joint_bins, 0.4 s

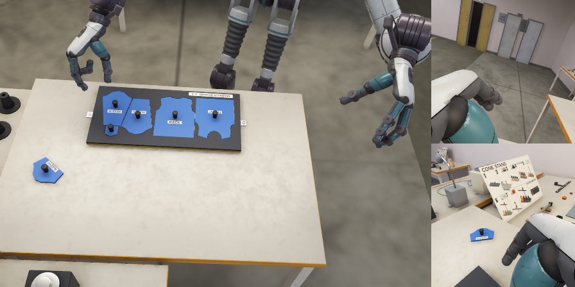R joints 84 67 -88 117 28 -55 122, 709 -292 146, 33 44 -84, 77 -64 -4, 31, tips 21 22 153, 22 93 155, 9 54 93. L joints 20 39 22 125 39 -72 66, 649 457 317, 57 -48 -66, -71 -70 -10, 119, tips 21 13 152, 30 -130 154, 6 -130 154. Torso joints 523. Camera 1408 330 1089, -56 -18 -81, -39 92 7

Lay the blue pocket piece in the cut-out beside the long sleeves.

129 132 130 132 132 127 125 67 128 128 128 128 128 128 128 128 128 128 128 128 128 128 128 128 255 128 128 128 128 128 128 128 128 128 128
